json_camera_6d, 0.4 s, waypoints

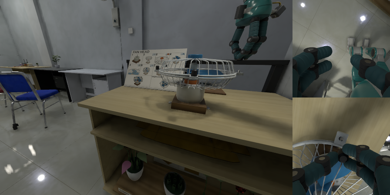R 318 -145 352, 1 94 34, -1 34 -94, 5, tips 0 -12 145, 12 10 147, -12 11 147. L -283 -136 88, 0 94 34, 99 -4 12, 25, tips 0 22 145, 12 -21 146, -12 -21 146. Base. Camera 197, 0 -94 -34
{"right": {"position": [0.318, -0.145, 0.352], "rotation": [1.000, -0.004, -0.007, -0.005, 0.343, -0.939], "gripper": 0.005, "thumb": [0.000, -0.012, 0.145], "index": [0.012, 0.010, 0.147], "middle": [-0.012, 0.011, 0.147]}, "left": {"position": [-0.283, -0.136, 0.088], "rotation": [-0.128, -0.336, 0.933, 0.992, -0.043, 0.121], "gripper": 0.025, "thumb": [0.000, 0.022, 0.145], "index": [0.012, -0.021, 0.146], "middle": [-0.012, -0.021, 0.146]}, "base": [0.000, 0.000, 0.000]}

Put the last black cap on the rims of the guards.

{"right": {"position": [0.322, -0.142, 0.354], "rotation": [1.000, -0.004, -0.007, -0.005, 0.343, -0.939], "gripper": 0.000, "thumb": [0.000, -0.002, 0.141], "index": [0.012, 0.002, 0.143], "middle": [-0.012, 0.003, 0.143]}, "left": {"position": [-0.283, -0.136, 0.088], "rotation": [-0.128, -0.336, 0.933, 0.992, -0.043, 0.121], "gripper": 0.026, "thumb": [0.000, 0.021, 0.146], "index": [0.012, -0.021, 0.146], "middle": [-0.012, -0.021, 0.146]}, "base": [0.000, 0.000, 0.000]}
